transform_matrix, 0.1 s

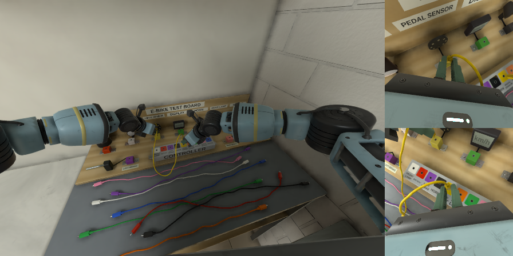R 572 -1 79, 38 50 -78, 79 -61 0, 12. L 660 158 72, 56 -29 -78, -46 -89 0, 12. Base. Head -4 40. Camera 134 -6 523, 76 -5 -64, -7 -100 0
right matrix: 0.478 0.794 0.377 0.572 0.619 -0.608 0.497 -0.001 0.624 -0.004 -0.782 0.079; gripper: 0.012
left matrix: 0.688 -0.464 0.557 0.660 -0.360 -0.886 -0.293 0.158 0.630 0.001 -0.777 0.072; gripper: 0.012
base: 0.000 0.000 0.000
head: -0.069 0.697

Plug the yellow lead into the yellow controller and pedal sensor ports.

right matrix: 0.478 0.793 0.377 0.572 0.619 -0.609 0.496 -0.001 0.623 -0.004 -0.782 0.073; gripper: 0.000
left matrix: 0.689 -0.464 0.557 0.660 -0.360 -0.886 -0.293 0.159 0.629 0.001 -0.777 0.065; gripper: 0.000
head: -0.071 0.695
